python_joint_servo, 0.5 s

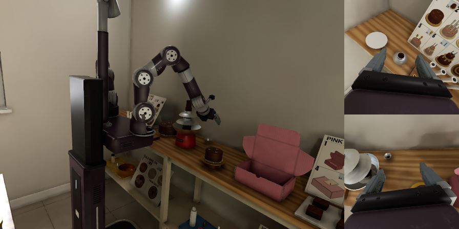R joints 28 -4 39 113 115 33 35, 485 -286 244, 79 14 -60, 18 -98 1, 94. L joints 73 35 21 84 -79 -34 -130, 353 707 201, 71 42 -56, 51 -86 1, 80. Torso joints 740. Base. Camera -521 -994 543, 67 70 -23, 73 -68 7
right.servo_j([0.484, -0.063, 0.682, 1.978, 2.014, 0.578, 0.616])
right.gripper.move(0.094)
left.servo_j([1.266, 0.616, 0.365, 1.460, -1.384, -0.601, -2.263])
left.gripper.move(0.080)
torso.move(0.740)
base.move(0.000, 0.000, 0.000)

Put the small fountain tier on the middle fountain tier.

right.servo_j([0.485, -0.062, 0.683, 1.977, 2.014, 0.578, 0.615])
left.servo_j([1.253, 1.039, 0.318, 1.094, -1.454, -0.731, -2.307])
